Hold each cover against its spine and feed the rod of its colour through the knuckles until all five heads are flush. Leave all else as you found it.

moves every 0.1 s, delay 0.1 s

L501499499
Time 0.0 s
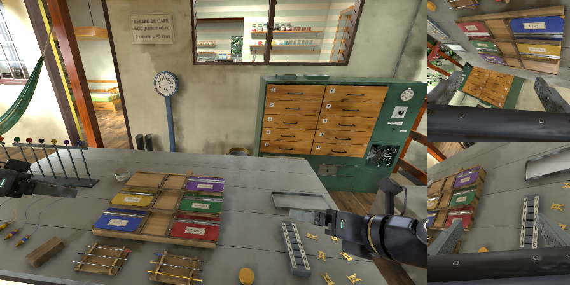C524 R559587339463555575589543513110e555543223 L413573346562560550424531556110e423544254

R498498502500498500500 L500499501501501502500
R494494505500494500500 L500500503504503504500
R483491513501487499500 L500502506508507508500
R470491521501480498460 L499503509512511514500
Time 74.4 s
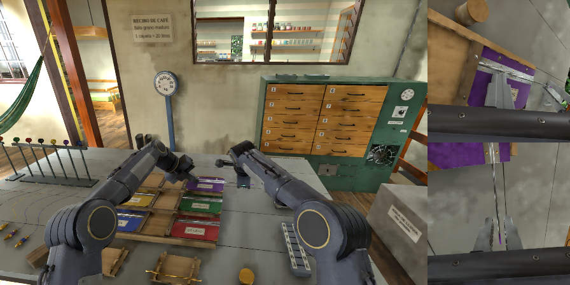C524 R534619415512586549509450586016e552566314 L483615417557574536576436512000e440572318

R534500495500498504500
R520500497500499503500
R506499498500499501500
hold
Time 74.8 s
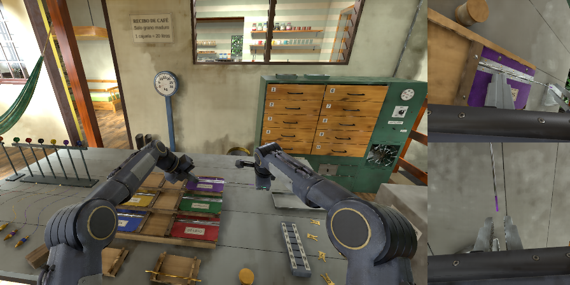C524 R546619414505587550510450586016e564563309 L483615417557574536576436512000e440572318

R500499499500500500484
hold
hold
hold
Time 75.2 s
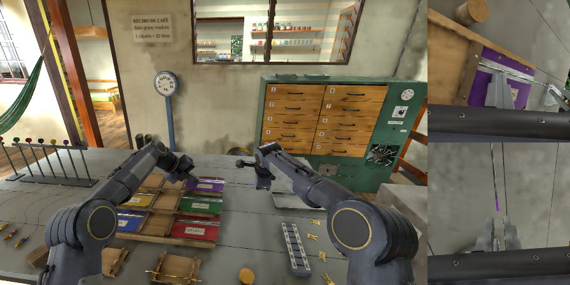C524 R546619414505587550509450586006e565563309 L483615417557574536576436512000e440572318

hold
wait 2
R499499499
R497499500
R492499500
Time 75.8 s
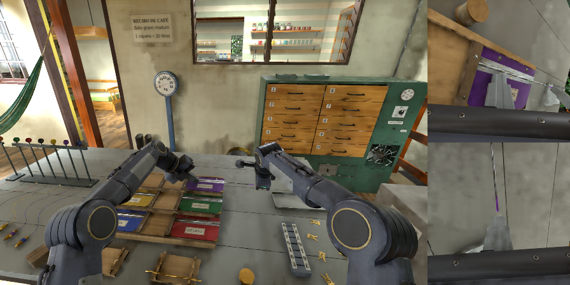C524 R546619414505587550509450586000e564563309 L483615417557574536576436512000e440572318

R486500501
R480499502
R475499502e488507508
R469499502 L501501499
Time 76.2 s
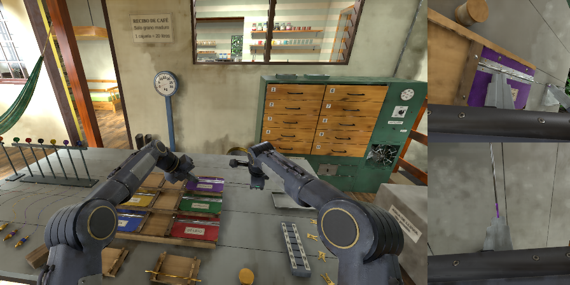C524 R541619415507587549510450586000e561564311 L483615417557574536576436512000e440572318

R462500503
R469500503 L500501499
R467499503
R466499503
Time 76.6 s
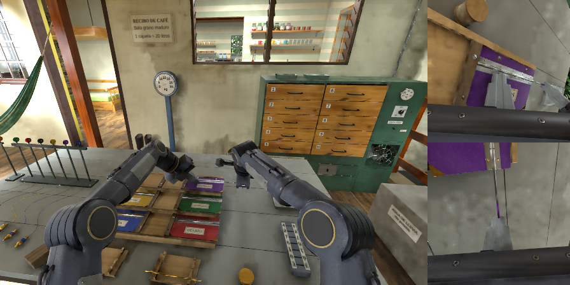C524 R528619416506587549510450586000e554566314 L483615417557574536576436512000e440572318

R467499502
R473499502
R479499501
R485500500
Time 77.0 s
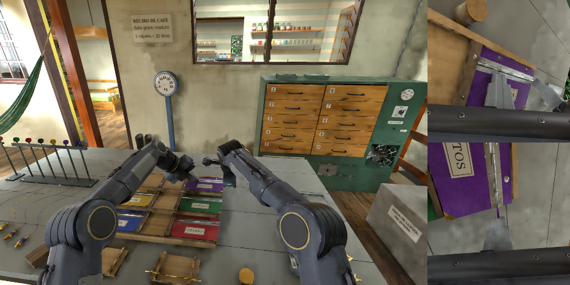C524 R517619418506587549510450586000e546570317 L483615417557574536576436512000e440572318

R489500500
R493500500 L499500499
hold
R499499499
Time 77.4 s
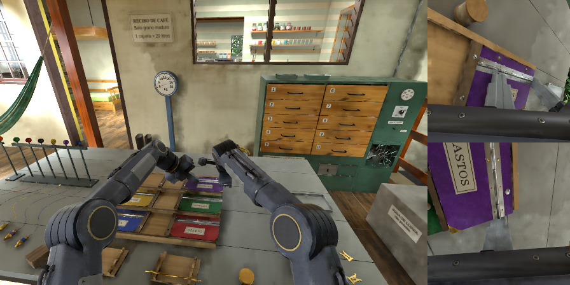C524 R513619418506587550510450586000e543572317 L483615417557574536576436511000e440572318

R503499498
R509499498
R513498498
R509498498
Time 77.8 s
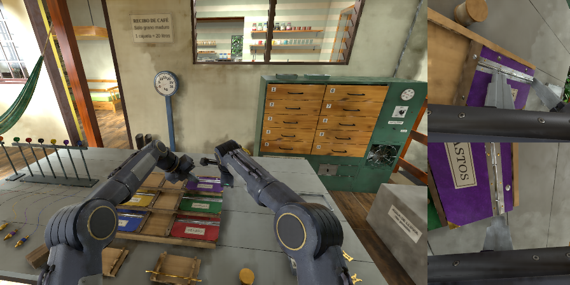C524 R516619418505587550509450586000e544571317 L484615417557574535576436511000e440572318

R504499498
hold
hold
R502493497 L499498499
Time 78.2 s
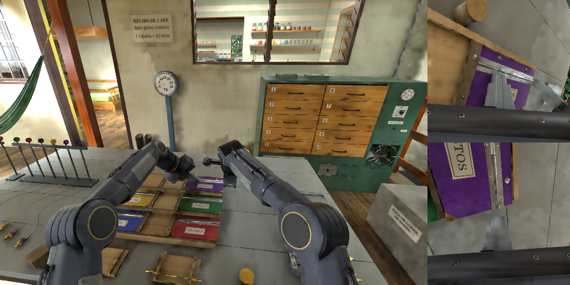C524 R517619417505587550509450586000e546570316 L484615417557574535576436511000e440572318

R504486493 L498495499
R504472485 L495489498
R503460479500500500540 L490482496
R501453474500500500540 L477475492
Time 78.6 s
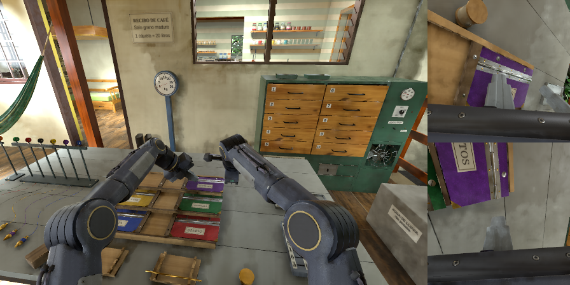C524 R519610413505587550510450586000e548566313 L482612416557574535576436512000e440572318

R499456473500500500540 L463472490500500500540
R498466478500500500540 L453470487500500500540
R498477484500500500540e503494493 L450472485500500500540
R499489491500500500540 L454474484500500500540
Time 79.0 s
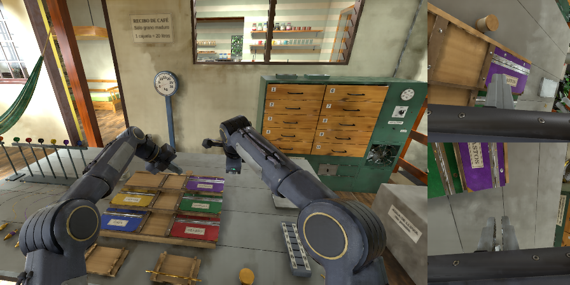C524 R518594404505586550509450586016e549558305 L465601412557574536576436512000e434569314

R501496496500500500540 L460477484500500500540
R501499499500500500540 L473482487500500500540
R501500499500500500528 L485489491500500500540
R501500499 L495494495500500501534
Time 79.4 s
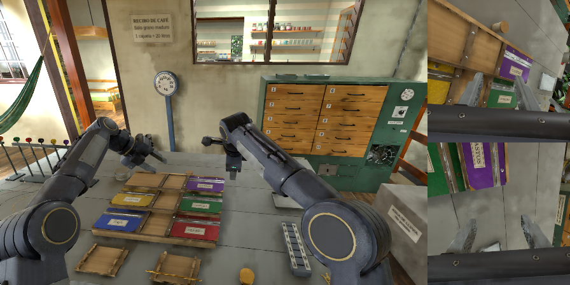C524 R518592402505586550509450586074e550557304 L450592406557574536576436512053e428567310

hold
L501499499
hold
hold
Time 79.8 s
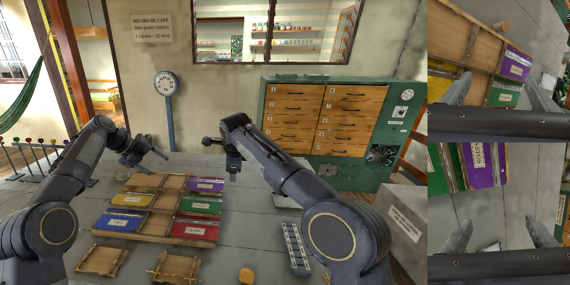C524 R518592402505586550509450586080e550557304 L449591406556574536576436512080e427566309

hold
hold
hold
hold
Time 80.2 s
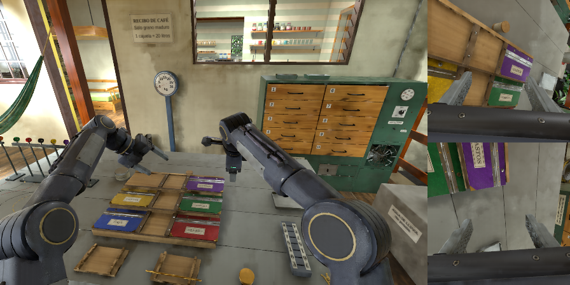C524 R518592402505586550509450586080e550557304 L449591406556574536576436512080e427567309

hold
hold
hold
hold
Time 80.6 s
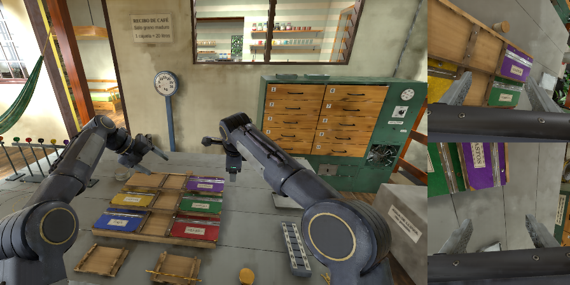C524 R518592402505586550509450586080e550557304 L449591406556574536576436512080e427567309

done
